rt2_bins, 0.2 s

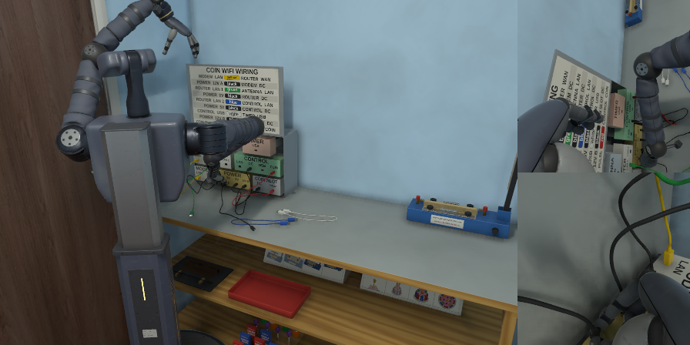R 655 -214 802, 44 -64 -63, 49 76 -42, 0, tips 13 36 124, 17 56 125, 6 45 62, -10 43 56, -22 42 51. L 421 -93 1451, 16 16 -97, -13 98 15, 96, tips 15 12 123, 21 -106 124, 4 -106 125, -13 -107 122, -28 -104 102. Base. Camera -1350 -373 1599, 94 -1 -35, -2 -100 -3

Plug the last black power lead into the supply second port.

0 130 130 129 128 128 128 255 129 129 127 129 127 128 128 128 128 128 128 128 128 128 128 128 128 128 128 128 128 0 128 128 128 128 128 128 128 128 128 128 128 128 128 128 128 128 128 128
